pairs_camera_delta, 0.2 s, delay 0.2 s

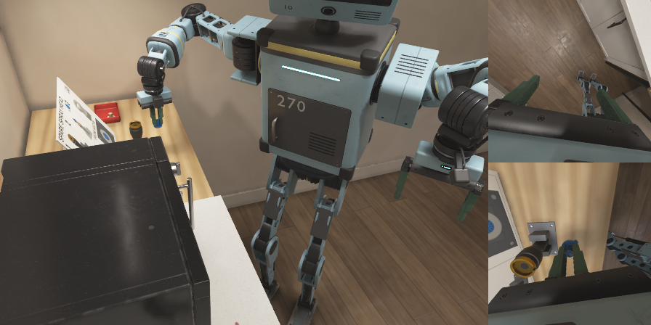R -318 -152 1408, -4 80 60, 86 -28 42, 13. L 371 81 769, -3 80 60, -87 -32 38, 110. Base. Camera 1710, 4 -80 -60

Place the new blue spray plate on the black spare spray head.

R: position x=-58 y=-31 z=-75 rotation rx=-1.5 ry=+30.7 rz=+23.1 grip=-13 | L: position x=+0 y=-1 z=-1 rotation rx=-0.1 ry=-0.1 rz=+0.1 | base forward=+0 left=+0 turn_left=+0.0
